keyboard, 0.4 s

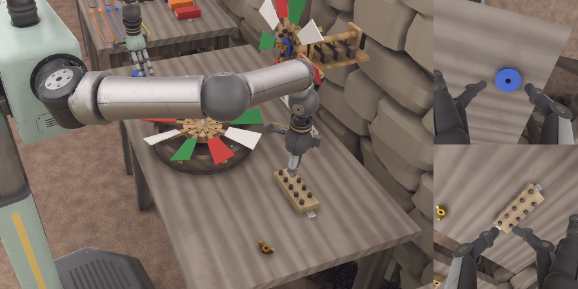R 227 905 1004, 3 100 6, 37 -7 93, 22, tips 0 -20 145, 23 102 129, 0 19 146, -23 100 132. L -322 1003 1732, 0 100 -3, -48 2 88, 67, tips 0 43 145, 23 -103 129, 0 -42 147, -23 -102 129. Base. Camera 1049, 0 63 77, 100 -1 0

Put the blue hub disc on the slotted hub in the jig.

L> a1 f1
